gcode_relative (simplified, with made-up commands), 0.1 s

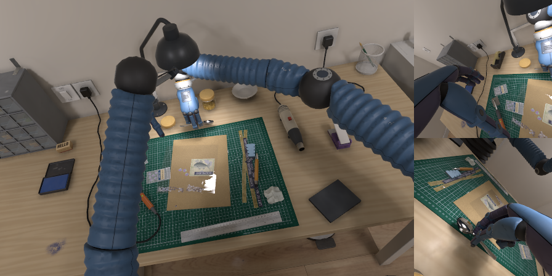R 938 -294 793, -1 -2 -100, -70 72 -1, 4, tips 15 30 144, 24 49 142, 6 49 142, -9 33 64. L 890 -67 1033, 0 0 -100, -100 0 0, 116, tips 15 27 139, 23 -111 142, 6 -111 142, -11 -112 137. Camera 358 172 1574, 49 -42 -77, -77 -61 -16

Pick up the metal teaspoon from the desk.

T1 G91 G1 X9.4 Y0.1 Z0.1 A1.6 B-1.7 C-2.6 S0.0
T2 G91 G1 X0.0 Y0.1 Z0.0
